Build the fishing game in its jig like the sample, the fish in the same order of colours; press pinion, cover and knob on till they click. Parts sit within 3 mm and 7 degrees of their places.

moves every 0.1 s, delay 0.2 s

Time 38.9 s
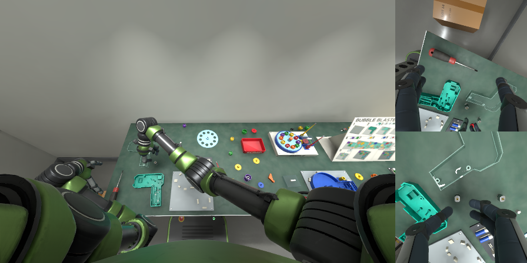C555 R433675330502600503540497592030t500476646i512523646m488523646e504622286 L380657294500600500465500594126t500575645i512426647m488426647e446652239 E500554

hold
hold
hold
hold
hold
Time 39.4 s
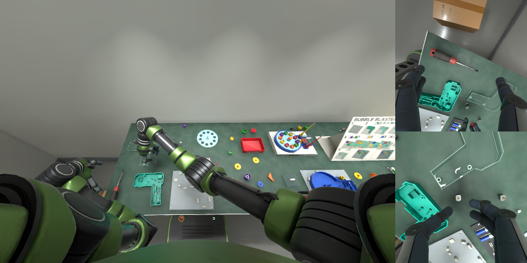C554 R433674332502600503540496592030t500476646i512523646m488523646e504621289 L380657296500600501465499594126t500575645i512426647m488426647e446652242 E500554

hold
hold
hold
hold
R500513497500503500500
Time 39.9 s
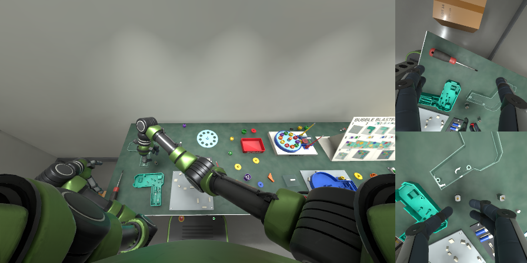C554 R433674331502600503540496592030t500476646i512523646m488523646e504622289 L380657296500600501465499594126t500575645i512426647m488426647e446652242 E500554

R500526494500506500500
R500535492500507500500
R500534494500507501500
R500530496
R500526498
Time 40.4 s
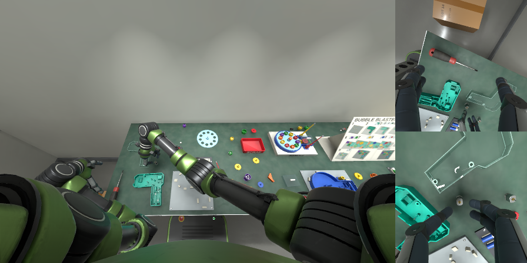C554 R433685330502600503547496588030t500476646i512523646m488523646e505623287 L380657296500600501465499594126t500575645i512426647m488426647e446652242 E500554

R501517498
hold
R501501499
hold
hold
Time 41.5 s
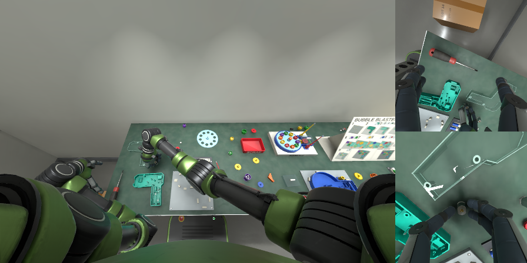C554 R432692329501600503548497588019t500482646i512518647m488518647e505624287 L380657296500600501465499594126t500575645i512426647m488426647e446652242 E500554

Rt500505500i500494500m500494500
Rt500503500i500494500m500494500
Rt500502499i500498499m500498499
Rt500506498i500496498m500496498
Rt500509496i500494497m500494497
Rt500510496m500493497
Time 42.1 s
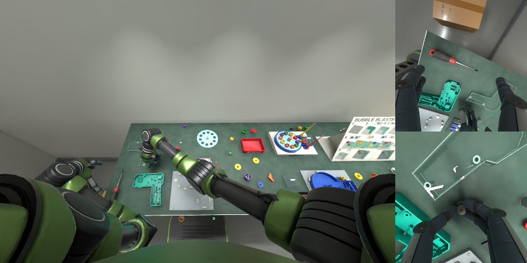C554 R432692329501600503548497588010t500486646i512513647m488513647e505624287 L380657296500600501465499594126t500575645i512426647m488426647e446652242 E500554

Rt500510496i500493497m500492497
hold
hold
R501488499500502500500
R500477500500505500500
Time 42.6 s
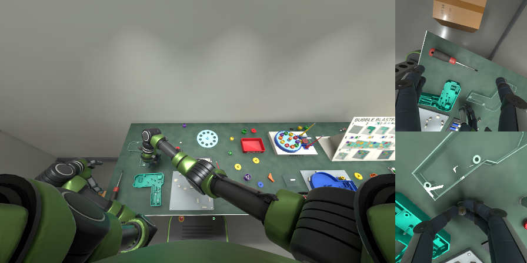C554 R432692329501600503548497588008t500487645i512512647m488513647e505624287 L380657296500600501465499594126t500575645i512426647m488426647e446652242 E500554

R500471501501515499500
R499472503501525499500
R498476505501533499500
R497479507501536499500
R496482509501537499500
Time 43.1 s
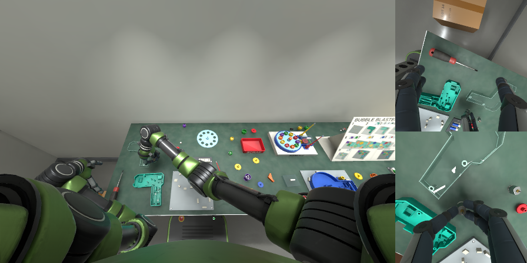C554 R432682331503600503569495572008t500487645i512512647m488513647e508627285 L380657296500600501465499594126t500575645i512426647m488426647e446652242 E500554

R494483511501537499500
R494484512501536499500
R493485514501535499500
R494487514501530499500
R495489512501523500500
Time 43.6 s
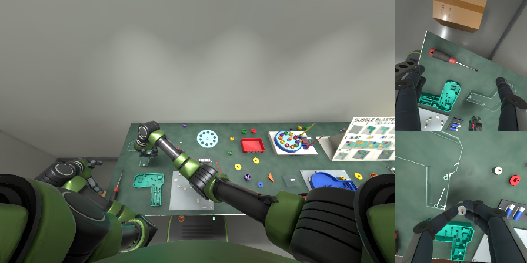C554 R429675336507600501597493525008t500487645i512512647m488513647e508628284 L380657296500600501465499594126t500575645i512426647m488426647e446652242 E500554

R497492507501514500500
hold
hold
hold
hold
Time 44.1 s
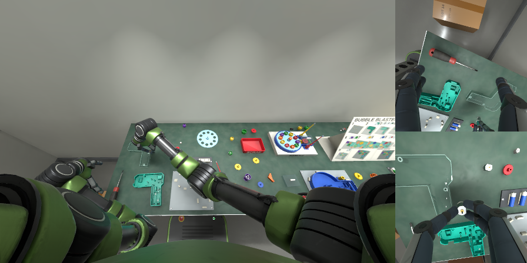C554 R427672339508600501600492504008t500487645i512512647m488513647e507626284 L380657296500600501465499594126t500575645i512426647m488426647e446652242 E500554

hold
B500498500
B499494500
B498490500
B498485500
B497481500
B496477500
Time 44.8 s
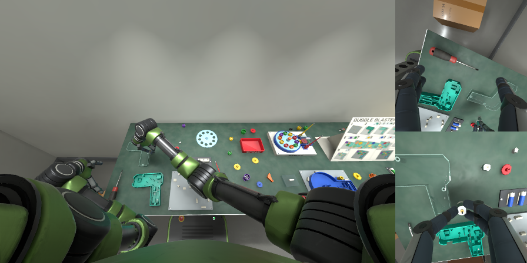C554 R428672339508600501600492504008t500487645i512512647m488513647e509627284 L380657296500600501465499594126t500575645i512426647m488426647e448652241 E500554

B496473500
B495469500
B494466500
B494462500
R501499499 B494458500
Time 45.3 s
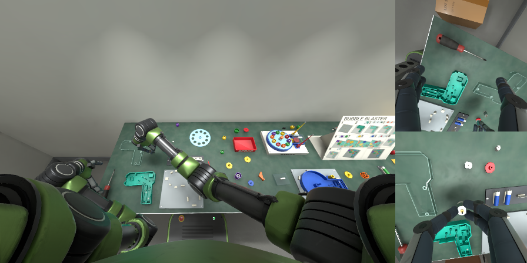C554 R428672339508600501600492504008t500487645i512512647m488513647e509627284 L380657295500600501465499594126t500575645i512426647m488426647e449652241 E500554

B493455500
B492452499
B491449499
B491445500
B491442500
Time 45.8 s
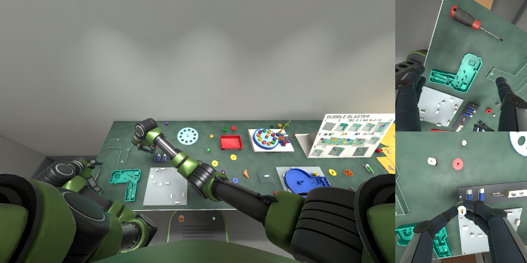C554 R428672339508600501600492504008t500487645i512512647m488513647e510626284 L380657296500600501465499594126t500575645i512426647m488426647e449652241 E500554

B491440500
B490438500
B490436500
B489433499
B489431499
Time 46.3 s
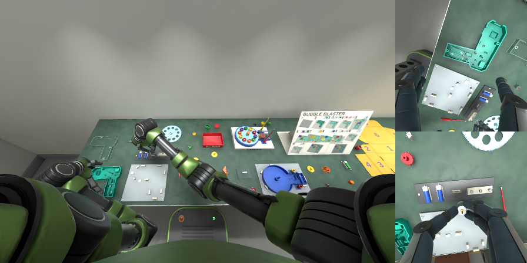C554 R428672339508600501600492504008t500487645i512512647m488513647e510626284 L380657296500600501465499594126t500575645i512426647m488426647e450652241 E500554

B489430500
B489429500
B488428500
B488427500
B488426500
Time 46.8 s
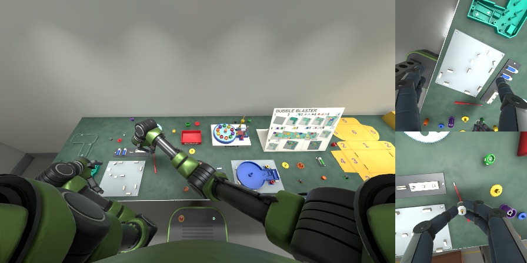C554 R428672339508600501600492504008t500487645i512512647m488513647e511626284 L380657296500600501465499594126t500575645i512426647m488426647e450652241 E500554

B488426500
B488426500
B488426499
B488426499
B488427500
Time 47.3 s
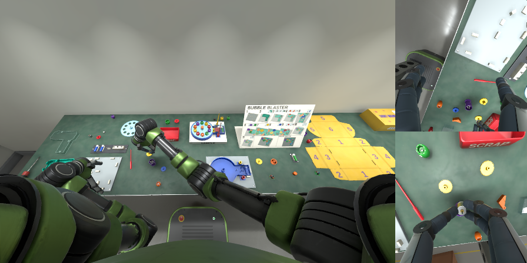C554 R427672339508600501600492504008t500487645i512512647m488513647e511626284 L380657296500600501465499594126t500575645i512426647m488426647e450652241 E500554

B489428500
B489428500
B489430500
B489432500
B489433499
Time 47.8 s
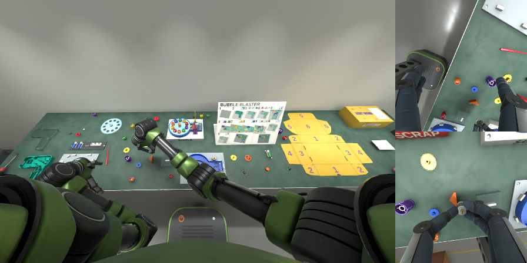C554 R427672339508600501600492504008t500487645i512512647m488513647e510626284 L380657296500600501465499594126t500575645i512426647m488426647e450652241 E500554

B489435499
B490437500
B491440500
B491443500
B491446500
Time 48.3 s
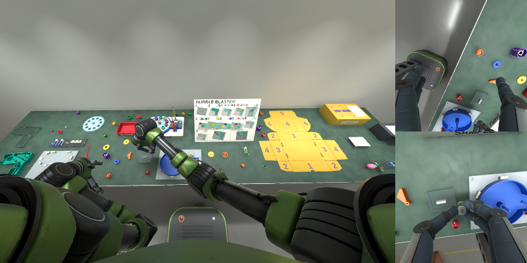C554 R427672339508600501600492504008t500487645i512512647m488513647e510626284 L380657296500600501465499594126t500575645i512426647m488426647e449652242 E500554

B491448500
B492451500
B493454500
B494458500
B494462499
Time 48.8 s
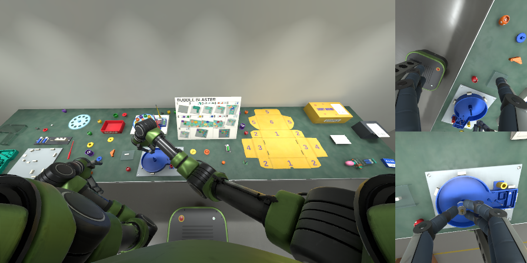C554 R427672339508600501600492504008t500487645i512512647m488513647e509626284 L380657296500600501465499594126t500575645i512426647m488426647e448652242 E500554

B494465499
B495469500
B496473501
B496477500
B497481500
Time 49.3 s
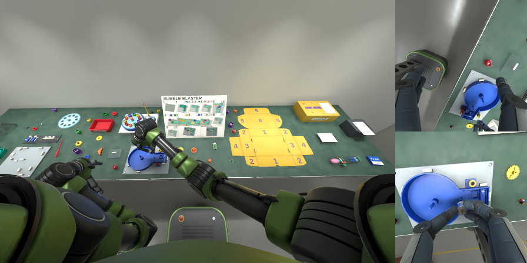C554 R427672339508600501600492504008t500487645i512512647m488513647e507626284 L380657296500600501465499594126t500575645i512426647m488426647e447652242 E500554

B498486500
B498490500
B499494500
hold
hold
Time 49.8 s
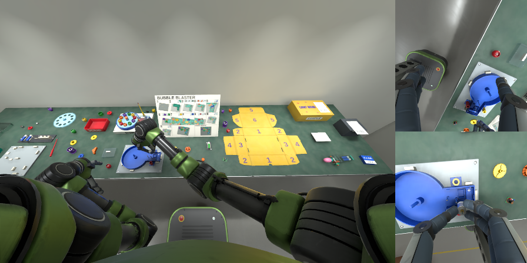C554 R427672339508600501600492504008t500487645i512512647m488513647e506626284 L380657296500600501465499594126t500575645i512426647m488426647e446652242 E500554

R501501500
R501508500504499500500
R502517500507499500500
R502524500510499501500
R502527501511499501500
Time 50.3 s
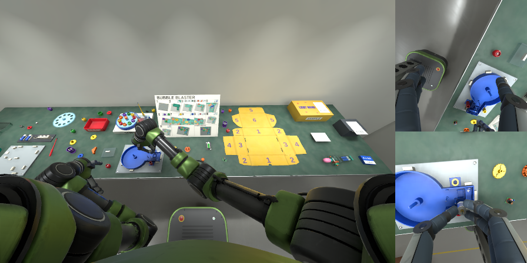C554 R428674339508600503600492504008t500487645i512512647m488513647e507627283 L380657296500600501465499594126t500575645i512426647m488426647e446652242 E500554

R502526501510499501500
R501523502508499500500
R501517501505499500500t500508497m500491497
R501512500
R501507499
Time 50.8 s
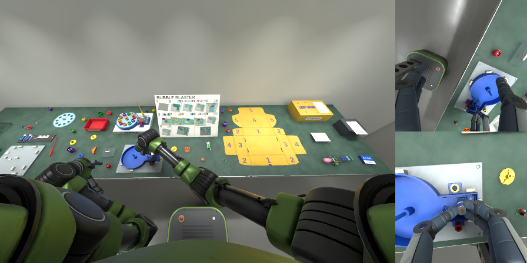C554 R428685341507598517600492504008t500487645i512512647m488513647e510631279 L380657296500600501465499594126t500575645i512426647m488426647e446652242 E500554

R501503498
hold
R501499497
R501499497498500500500
R501499498496500500500
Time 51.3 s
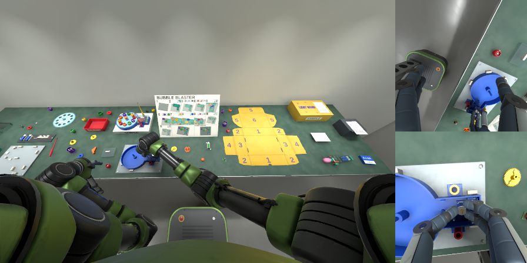C554 R428687341507598518600492505008t500487645i512512647m488512647e510632279 L380657296500600501465499594126t500575645i512426647m488426647e446652242 E500554

R501500500493500500500
R501501502490500500500
R501501503489500500500
R501501503489500500500
R501500502
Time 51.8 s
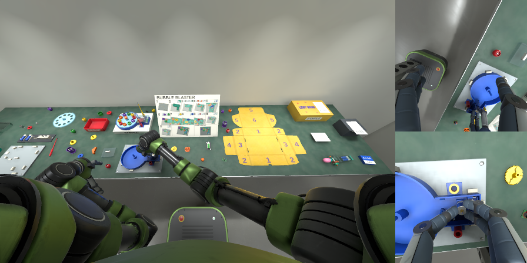C554 R428688341507599509600492506008t500487645i512512647m488512647e508628283 L380657296500600501465499594126t500575645i512426647m488426647e446652242 E500554

R501500501496500500500
hold
hold
hold
Rt500506498i500496499m500494497
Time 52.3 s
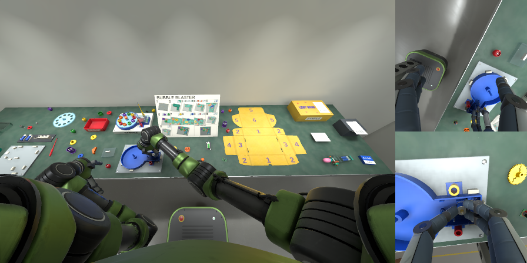C554 R428688341507600500600493506008t500487645i512512646m488512647e507626286 L380657296500600501465499594126t500575645i512426647m488426647e446652242 E500554

Rt500502499i500498499m500498499
Rt500499500i500501500m500501500
Rt500498500i500502500m500502500
Rt500497500i500504500m500504500
Rt500496500i500505501m500504500
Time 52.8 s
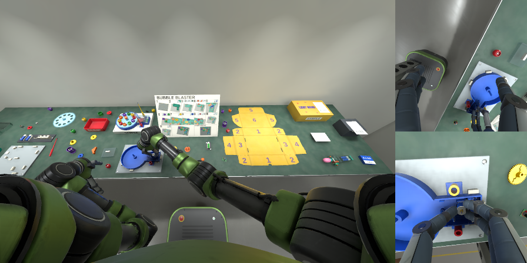C554 R428688341507600500600493506011t500485646i512512646m488513647e507626286 L380657296500600501465499594126t500575645i512426647m488426647e446652242 E500554

Ri500507501m500504500
Ri500507501
Ri500507501
hold
hold
